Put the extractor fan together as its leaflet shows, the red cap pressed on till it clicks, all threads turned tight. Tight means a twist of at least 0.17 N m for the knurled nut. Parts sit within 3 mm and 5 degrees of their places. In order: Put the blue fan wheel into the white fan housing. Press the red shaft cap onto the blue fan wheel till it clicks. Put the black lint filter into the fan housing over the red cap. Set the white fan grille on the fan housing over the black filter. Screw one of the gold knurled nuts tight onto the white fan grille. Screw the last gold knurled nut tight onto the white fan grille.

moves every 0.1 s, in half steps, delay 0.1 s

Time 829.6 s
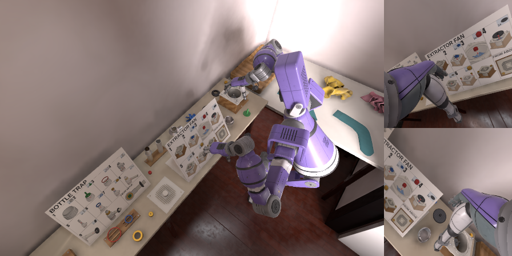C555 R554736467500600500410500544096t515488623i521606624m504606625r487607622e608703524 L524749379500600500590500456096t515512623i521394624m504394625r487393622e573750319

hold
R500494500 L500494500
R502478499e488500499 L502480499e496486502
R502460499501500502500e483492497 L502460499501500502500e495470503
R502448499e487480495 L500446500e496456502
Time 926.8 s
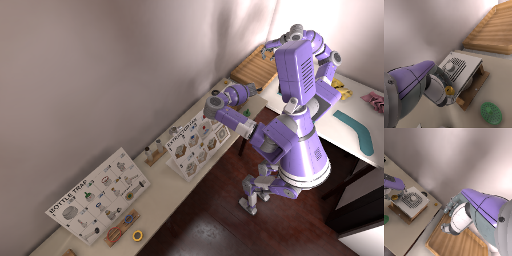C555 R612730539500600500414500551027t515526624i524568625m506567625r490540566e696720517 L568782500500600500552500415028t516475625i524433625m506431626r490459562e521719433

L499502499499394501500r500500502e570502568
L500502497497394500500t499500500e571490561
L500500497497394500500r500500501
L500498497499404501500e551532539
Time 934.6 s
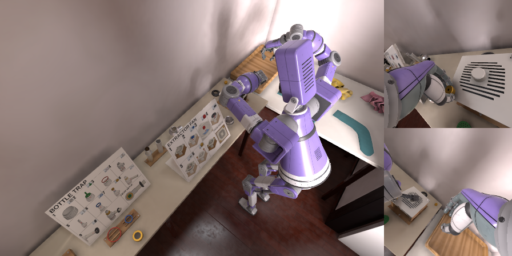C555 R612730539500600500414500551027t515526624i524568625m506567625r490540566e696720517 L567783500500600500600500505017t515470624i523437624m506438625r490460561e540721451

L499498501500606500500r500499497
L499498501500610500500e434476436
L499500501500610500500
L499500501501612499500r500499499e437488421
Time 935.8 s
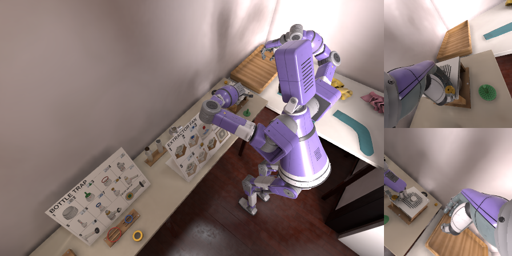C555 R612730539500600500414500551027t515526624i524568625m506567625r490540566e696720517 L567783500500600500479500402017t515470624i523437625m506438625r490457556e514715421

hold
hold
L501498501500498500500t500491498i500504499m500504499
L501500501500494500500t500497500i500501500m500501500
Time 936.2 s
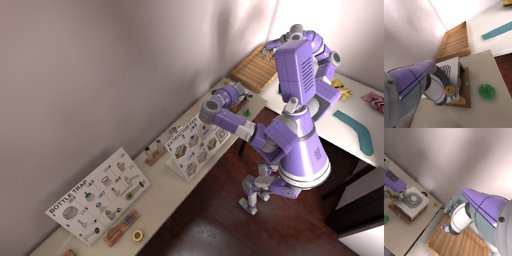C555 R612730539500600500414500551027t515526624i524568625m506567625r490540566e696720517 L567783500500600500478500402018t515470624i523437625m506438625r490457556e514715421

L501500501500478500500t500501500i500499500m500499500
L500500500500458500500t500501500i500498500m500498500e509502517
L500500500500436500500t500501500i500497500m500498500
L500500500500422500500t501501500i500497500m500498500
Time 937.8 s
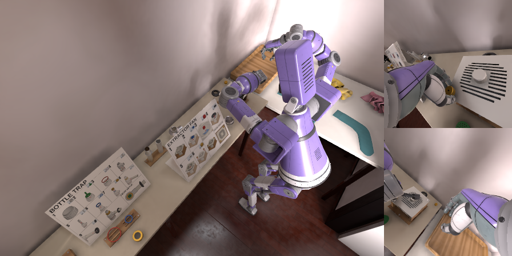C555 R612730539500600500414500551027t515526624i524568625m506567625r490540566e696720517 L567783500500600500598500518027t515475625i523432625m506432625r490460566e541723452

hold
L500500500500500500500
Lt500496500i500501501m500503500
L500500500t500494500i500504501m500505500
Li500505500m500505500
Lt500500499i500507500m500505500
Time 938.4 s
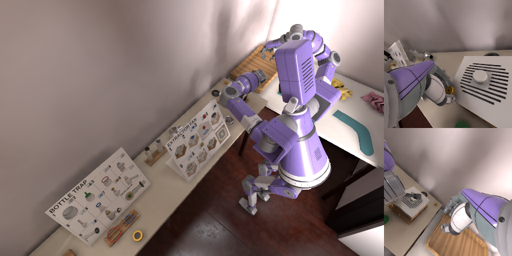C555 R612730539500600500414500551027t515526624i524568625m506567625r490540566e696720517 L567782500500600500598500519023t515472625i523433626m506434625r490460566e542724452

Li500507500m500505500
Lt500496499i500502499m500501499
Lt501489498i499502498m500502498r500500499
Lt501483496i499504498m500504498r500500497
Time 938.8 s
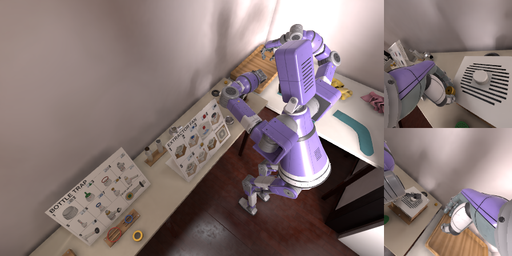C555 R612730539500600500414500551027t515526624i524568625m506567625r490540566e696720517 L567782500500600500598500519019t515473624i524439626m506439626r490460566e542724452

L500500500500504500500t501483496i499506498m500506498
L499500499500522500500i499507498r500500497e490486493
L497500500500546500500r500500497
L499500501500570500500e471450475
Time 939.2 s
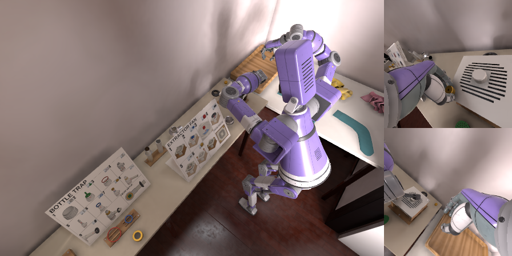C555 R612730539500600500414500551027t515526624i524568625m506567625r490540566e696720517 L567783500500600500599500514017t515470624i524438625m506438625r490460563e541723452

L499500501500588500500r500500497
L499500501500600500500
L499500501500604500500r500499497
L499500501500610500500
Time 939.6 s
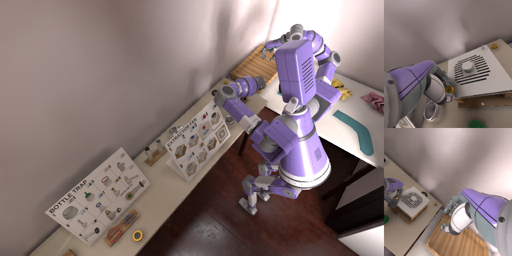C555 R612730539500600500414500551027t515526624i524568625m506567625r490540566e696720517 L567783500500600500591500458017t515470625i524438625m506438625r490460559e533715445

L499500501500608500500e432494423
L499500501501610499500r500499498e442490421
L501500501501606499500
L501500501501602499500
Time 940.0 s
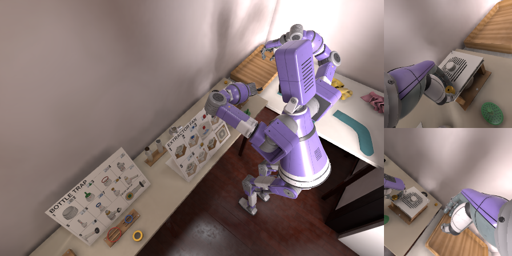C555 R612730539500600500414500551027t515526624i524568625m506567625r490540566e696720517 L567783500499600500537500407017t515470625i524438625m506438625r490459557e520713430

L501502501500588497500m500506497r500499499
L501500501500570497500
L501500501501550499500
L501500501503530500500
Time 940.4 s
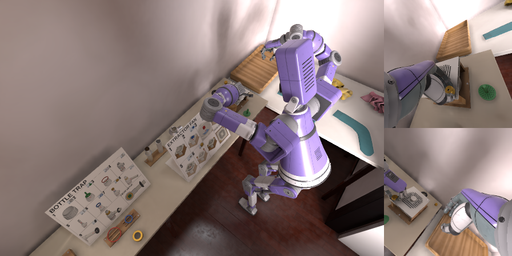C555 R612730539500600500414500551027t515526624i524568625m506567625r490540566e696719517 L567783500500600499475499403017t515470625i524438625m506438625r490457555e515711421

hold
hold
hold
Lt501492498i499503499m500503499
L501500501499494499500t500499500i500499500m500501500e504494507
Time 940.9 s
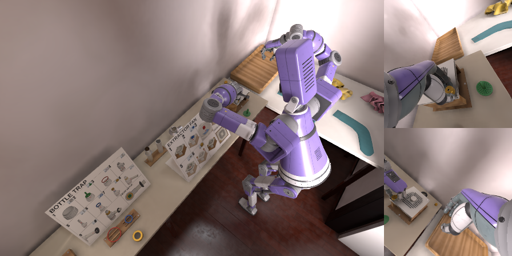C555 R612730539500600500414500551027t515526624i524568625m506567625r490540566e696719517 L567783500500600501462501407017t515470625i524438625m506438625r490457555e515711421

L501500501497478500500t500501500m500499500
L501502501499458501500t500501500i500498500m500498500
L500498500501438501500t500502500i500498500m500498500
L500500500500420500500t501502500i500497500m500497500
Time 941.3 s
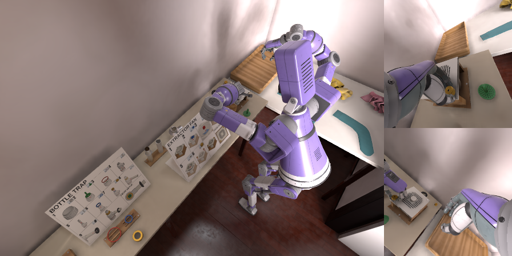C555 R612729539500600500414500551027t515526624i524568625m506567625r490540566e695721517 L567783500500600500481500402022t515473625i524436625m506437625r490457555e516710422

L499500501500408500500t501503499i500496500m500496500r500501504e527510547
L500500503501402501500t500502499r500501505
L500500500501398501500m500498500r500501506e550504569
L499500499500396503500r500501506
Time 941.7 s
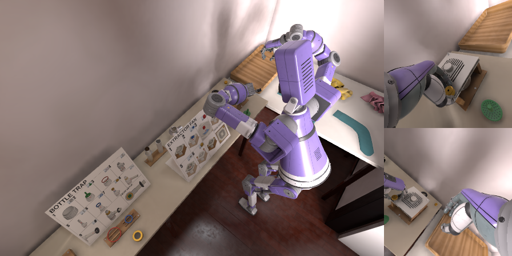C555 R612730539500600500414500551027t515526624i524568625m506567625r490540566e695721517 L567783500501600500544500410028t515475624i524432625m506432625r490458559e520713430

L500500500500398503500t500499500r500501505e565508571
L500502500499398501500
L500500500499398501500r500501502
L499502499499400501500
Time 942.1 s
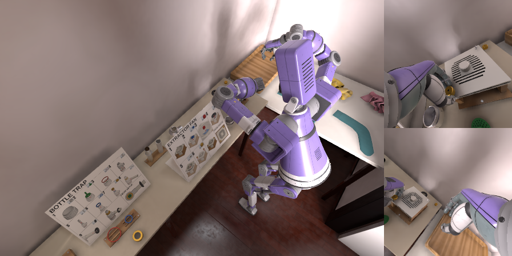C555 R612730539500600500414500551027t515526624i524568625m506567625r490540566e696720517 L567783500501600500592499462028t515475624i524432625m506432625r490459565e532715443

L500500500500410503500r500500501e548546539
L501500499499422501500
L501500499499438501500e532516522
L500500500499454501500e525496515
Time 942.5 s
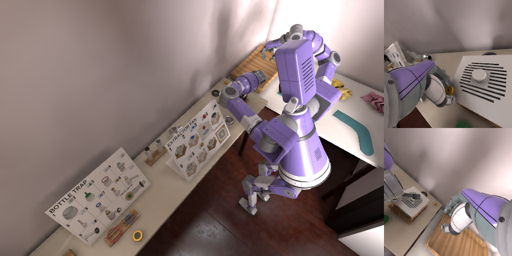C555 R612730539500600500414500551027t515526624i524568625m506567625r490540566e696720517 L567783500501600500598499522028t515475624i524432625m506432625r490460566e541723452

L500500500501474501500
L499500499500492500500
L499500499
hold
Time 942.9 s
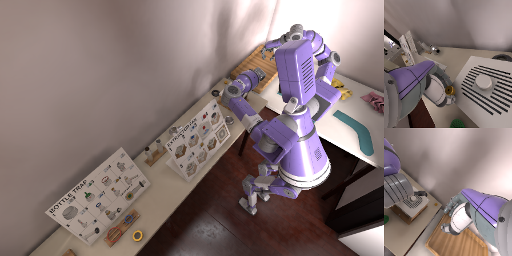C555 R612730539500600500414500551027t515526624i524568625m506567625r490540566e696720517 L567783500500600500593500537028t515475624i524432625m506432625r490460566e544723454

Lt500498500i500503500m500503500
Lt500496500i500505500m500505500
Li500505500m500505500
Lt500501500i500505500m500505500
Li500505500m500505500
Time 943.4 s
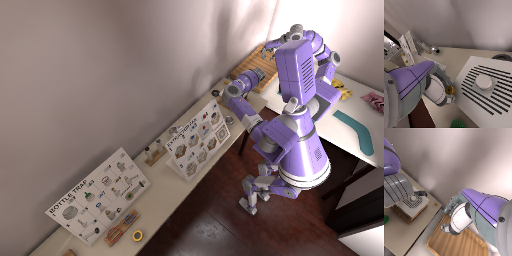C555 R612730539500600500414500551027t515526624i524568625m506567625r490540566e696720517 L567783500500600500593500537021t515473624i524436625m506436625r490460566e544723454

Lt500499500i500501500m500501500
Lt500493499i499503499m500502499r500500499
Lt501487497i499505498m500504497r500500497
L501500501500504500500t501485496i499507497m500506497
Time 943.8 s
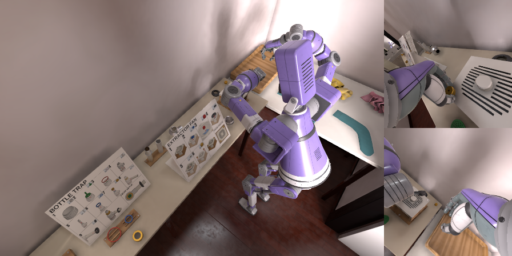C555 R612730539500600500414500551027t515526624i524568625m506567625r490540566e696720517 L567783500500600500593500537019t515473624i524438626m506438625r490460566e544723454

L500500500500522500500r500500497
L500500500500544500500i499508498m500507498r500500497
L500500500500568500500
L500500500500584500500r500500497e454492468
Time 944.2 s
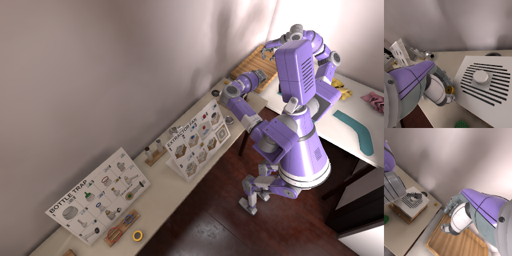C555 R612730539500600500414500551027t515526624i524568625m506567625r490540566e696720517 L567783500500600500599500516017t516471624i524438625m506439625r490460562e542722452

L500500503500596500500
L500500503501604499500r500499497
L501500501501608499500e433478437
L501500501500608500500
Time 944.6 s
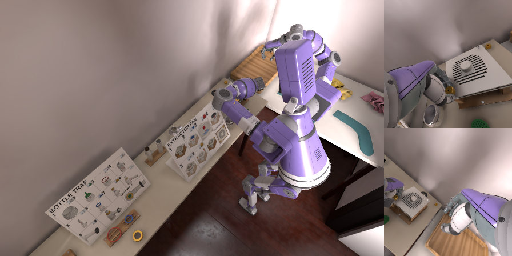C555 R612730539500600500414500551027t515526624i524568625m506567625r490540566e696720517 L567783500500600500586500449017t515471624i524439625m506439625r490459558e532719444

L501500501500606500500r500499498e440484427
L501500501499604499500
L503500500499596499500
L503500500501586499500e469496449
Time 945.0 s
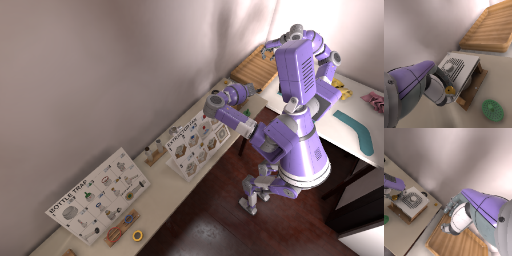C555 R612730539500600500414500551027t515526624i524568625m506567625r490540566e696720517 L567783500499600499528500404017t516471624i524439625m506439625r490458556e520716430

L501500499501568499500
L501500499501550499500
L501500501501528499500
hold
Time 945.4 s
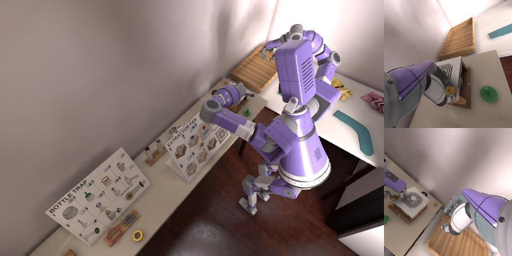C555 R612730539500600500414500551027t515526624i524568625m506567625r490540566e696720517 L567783500499600501484501401017t516471624i524439626m506439625r490458556e515715422

hold
hold
Lt500489497i499505498m500505498r500499500
L501500499497494500500t500496499i500502499m500502499
L501500499497476500500t500501500i500499500m500499500r500501500
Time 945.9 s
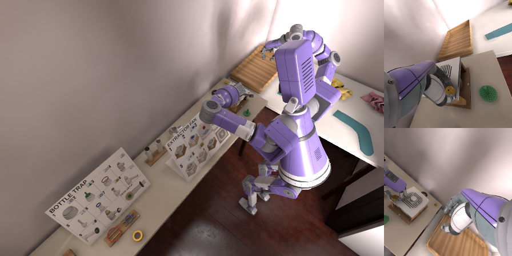C555 R612730539500600500414500551027t515526624i524568625m506567625r490540566e696720517 L567783500500600501482501402017t515472624i524439625m506439625r490457556e514715421

L500500500500456500500i500499500m500499500r500501500e509500517
L500500500500432500500t500502500i500498500m500499500
L500502500500414500500t501502500i500498500m500498500
L500502500500400500500t501504500i500496500m500496500e546506568
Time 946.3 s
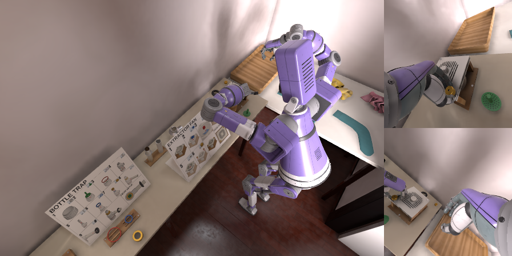C555 R612730539500600500414500551027t515526624i524568625m506567625r490540566e696720517 L567783500500600500519500402022t515474624i524437625m507437626r490458556e516715425

L500500500501394501500t500502500i500497500
L500498500500390503500t500499500i500496500m500496500r500501502e568506580
L500500500499394501500r500501505
L500498500499402501500r500502506e561516560
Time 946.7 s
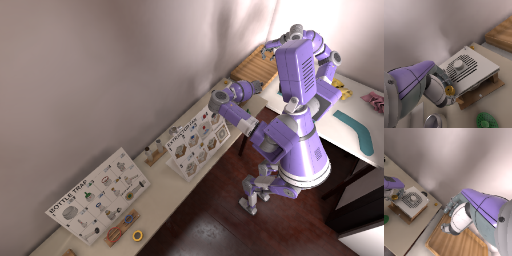C555 R612730539500600500414500551027t515526624i524568625m506567625r490540566e696720517 L567783500501600500580500440028t516475624i524432625m507432626r490459557e526717439

L500500497499412501500t499500500i499500500r500501506e560496550
L500500500500430503500r500500505
L500498500500448503500
L501502499499472501500
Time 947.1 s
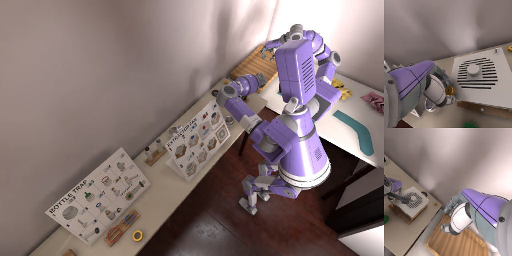C555 R612730539500600500414500551027t515526624i524568625m506567625r490540566e696720517 L567783500500600500600500493028t515475624i523432625m507431626r490460565e538718449

L500500500r500500501e504512504
hold
L499500499500500500500
L500500500
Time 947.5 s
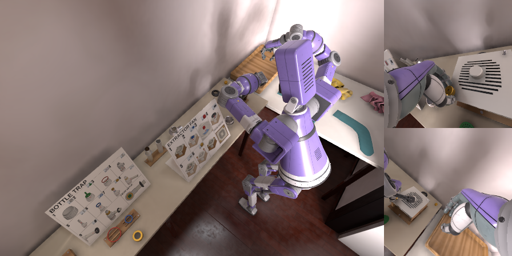C555 R612730539500600500414500551027t515526624i524568625m506567625r490540566e696720517 L567783500500600500600500501028t515475624i523432625m507431626r490460566e539721450

Lt500498500i500503500m500504499
Lt500496500i500505500m500506499
Lt500496500i500505500
Lt500496500i500506500m500505500
Lt500501500i500506500m500499500
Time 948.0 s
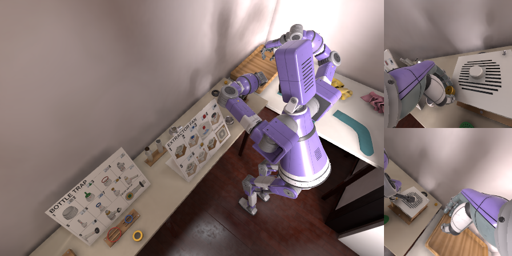C555 R612730539500600500414500551027t515526624i524568625m506567625r490540566e696720517 L567783500500600500600500501021t515472624i523436626m507436625r490460566e539721450

Lt500497499i500502499m500501499
Lt501491497i499503498m500503498r500500498
Lt501488497i499504498m499504499r500500497
L500500500500504500500t501491498i499504499
L500500500500522500500t501491498i499505499r500500497e491476492
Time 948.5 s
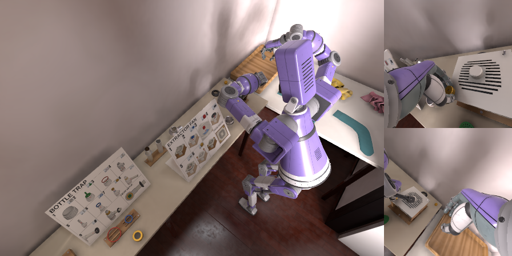C555 R612730539500600500414500551027t515526624i524568625m506567625r490540566e696720517 L567783500500600500600500501019t515471624i524437625m506437625r490460564e539721450

L500500500500544500500r500500497e481462482
L500500500500568500500t500491498
L499500501499584499500r500500497
L499500501499596499500t499491498i500506498m501504499
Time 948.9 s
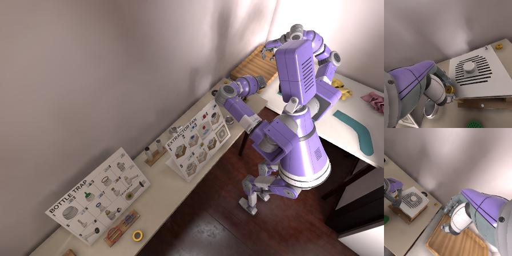C555 R612730539500600500414500551027t515526624i524568625m506567625r490540566e696720517 L567783500500600500594500465018t516471624i523437626m505437625r490460561e536715447

L499500501500602500500t499489497m501504498r500499497
L500500500501608499500t499487497i499506498m500504498e434490424
L500500500501606499500t499487496r500499498
L500500500501610499500m500505498r500499499e448492424
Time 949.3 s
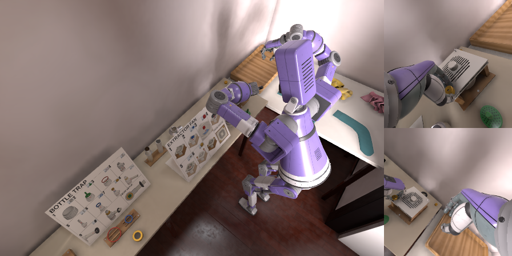C555 R612730539500600500414500551027t515526624i524568625m506567625r490540566e696720517 L567783500499600499546500411018t516470624i524438625m506438624r490459557e524713435

L500500500501606499500i499506498r500499499
L500500500500594497500
L500500500500584497500
L500498503501568499500
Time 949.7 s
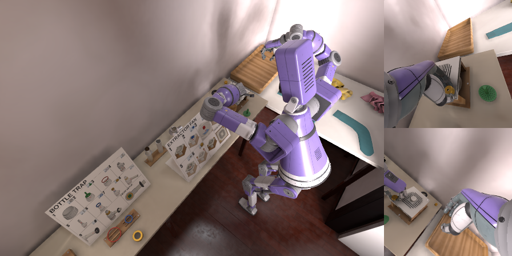C555 R612730539500600500414500551027t515526624i524568625m506567625r490540566e696720517 L567783500500600500477499403017t515470624i524438625m506437624r490458556e516711422

L500498503501552499500
L500498503501530499500
L501498501500512500500
hold
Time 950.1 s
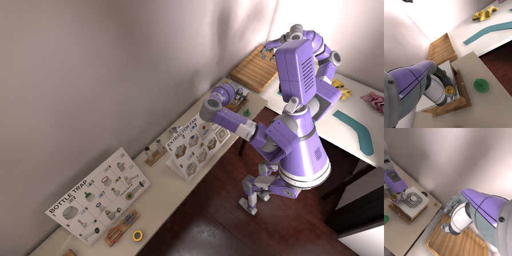C555 R612730539500600500414500551027t515526624i524568625m506567625r490540566e696720517 L567783500501600500448501414018t515471624i524438625m506438624r490458556e515712421

hold
Lt500490498i499505499m500504499r500499500
L500500500500494500500t500496499i500502499m500501499
L500500500500476500500t500501500i500499500m500499500r500501500
L500500500499456501500r500501500
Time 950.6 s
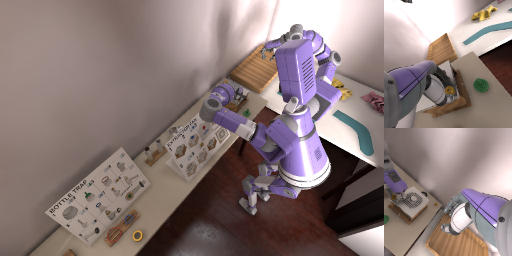C555 R612730539500600500414500551027t515526624i524568625m506567625r490540566e696720517 L567783500500600500449500414018t515471624i524438625m506438625r490457556e515712421

L500502500499436501500t500501500i500498500m500498500e502506507
L500502500500418500500t500502500i500497500m500498500
L499500501503404500500m500498500
L499496501501396501500t500501500
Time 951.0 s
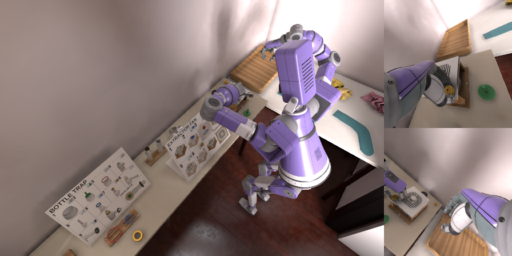C555 R612730539500600500414500551027t515526624i524568625m506567625r490540566e696721517 L568783500500600499488499401023t515473624i524436625m506435625r490458556e516712423

L500500500500394500500i500498500m500498500r500501504e546506568
L500500500499392501500i500498500r500502506
L499500501500392503500r500502506
L500504497499394501500r500501505e569506573
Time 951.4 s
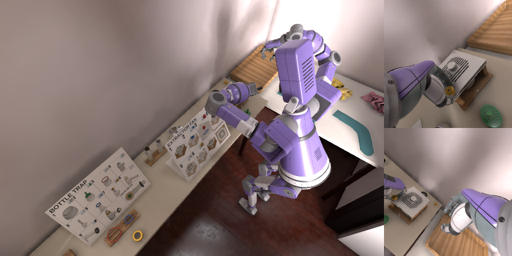C555 R612729539500600500414500551027t515526624i524568625m506567625r490540566e696720517 L567782500501600500559500419026t515474624i524433625m506433625r490459560e524714435

L500500497499402501500t500501500r500500504
L500500497499414501500e554512548
L501500499497430500500
L501502499497448500500
